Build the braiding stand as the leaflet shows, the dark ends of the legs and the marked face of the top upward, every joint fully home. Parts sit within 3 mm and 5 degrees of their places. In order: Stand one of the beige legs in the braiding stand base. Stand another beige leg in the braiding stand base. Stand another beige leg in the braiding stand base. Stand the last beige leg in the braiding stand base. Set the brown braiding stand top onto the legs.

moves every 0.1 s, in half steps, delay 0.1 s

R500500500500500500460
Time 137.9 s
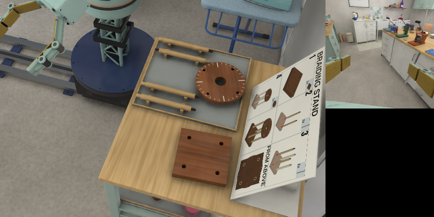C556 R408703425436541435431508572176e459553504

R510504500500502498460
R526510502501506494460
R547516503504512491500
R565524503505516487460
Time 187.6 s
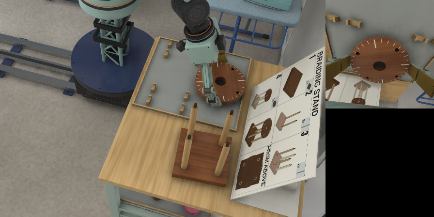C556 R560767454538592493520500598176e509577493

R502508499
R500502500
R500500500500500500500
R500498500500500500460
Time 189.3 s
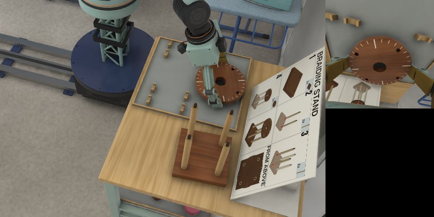C556 R560769453538592492520500598168e510579492

R500464498
R499438498
R498420489502502500500
R493410478502504500500
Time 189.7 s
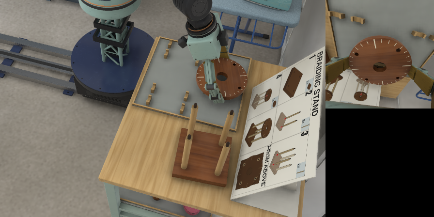C556 R560757452538592491521500598168e506570499

R488410462502506500500
R486416445500510500500
R482420434500512500500
R482424428500514500500
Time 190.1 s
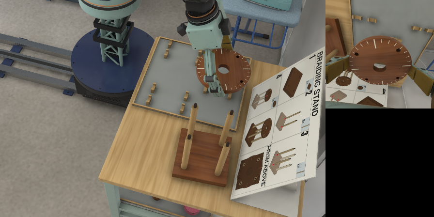C556 R557739442538592490527500596168e498560506

R482424428500514500500
R484426428498514500500
R482428426498514500500
R479438421498512500500
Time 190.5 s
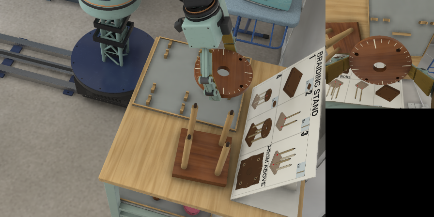C556 R553725429536592487536499593168e492557508

R478448417498512500500
R477462413498510500500
R478472411496508499500
R478486409496506499500
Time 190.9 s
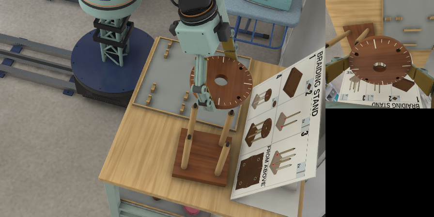C556 R549715411535592485543498590168e488557506

R479496413496506499500
R480508419
R481514424
R485514441
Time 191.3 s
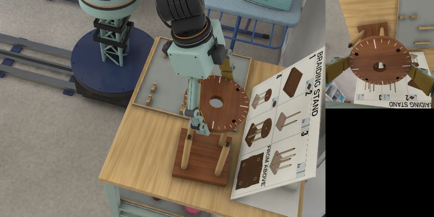C556 R544715393535592484545498589168e485564496

R491510459
R496504481
hold
hold
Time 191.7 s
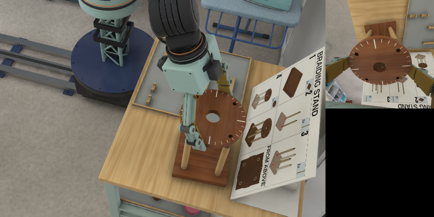C556 R542717385535592483545499589168e484569490

hold
R500508500
R498518500
R498520500
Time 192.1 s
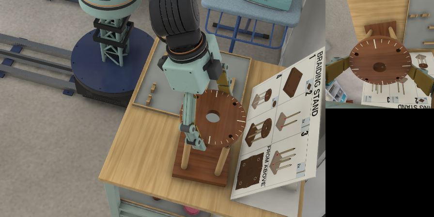C556 R542719385535592483545500589168e484570490

R500516502
R500512502
R500514500
R500514500
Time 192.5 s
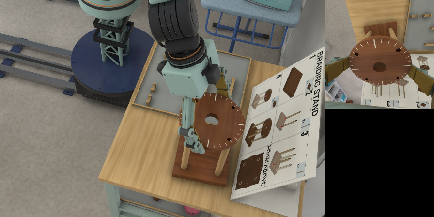C556 R542722385535592482545500589168e485571488

R500516500
R500516500
R500512500
R500506500
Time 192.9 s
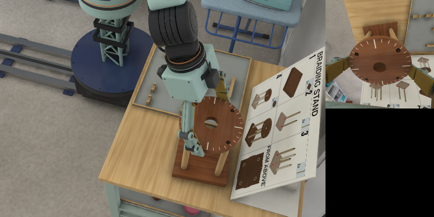C556 R542725385535592483545499589168e485573487

hold
hold
R500506500500500500510
hold
hold
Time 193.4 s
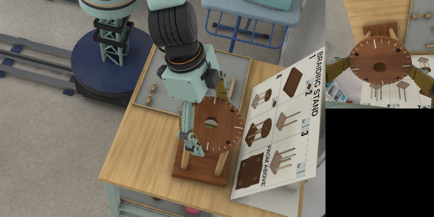C556 R542726385535592483545499589171e485573487

hold
R498492501
R493480504
R484456509
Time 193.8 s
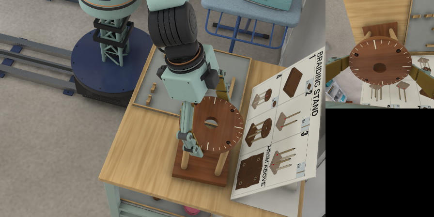C556 R541725385535592483545499589176e485573487

R475430513
R470410516
R467402517
R470410514
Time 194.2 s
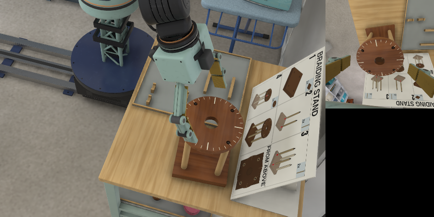C556 R536710388536592482546500589176e481564494

R475430511
R486458507
R495482503
hold
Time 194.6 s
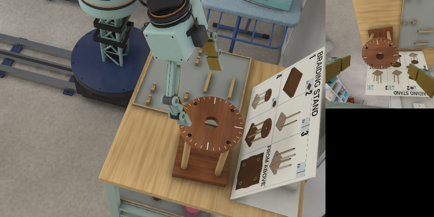C556 R532696390535592482546500589176e476556503

hold
hold
hold
hold
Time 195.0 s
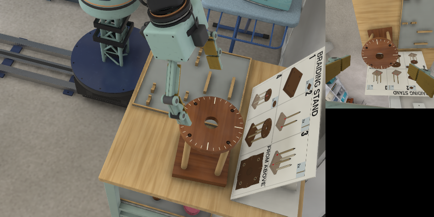C556 R532696390535592483545500589176e476557502

hold
hold
hold
hold
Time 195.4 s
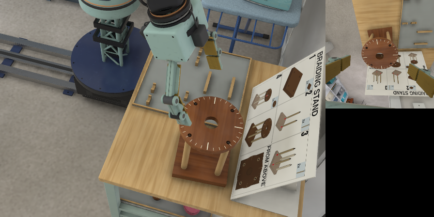C556 R532696390535592483545499589176e476557502

hold
hold
hold
hold
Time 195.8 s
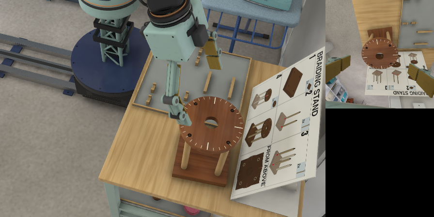C556 R532696390535592483545499589176e476557502

done
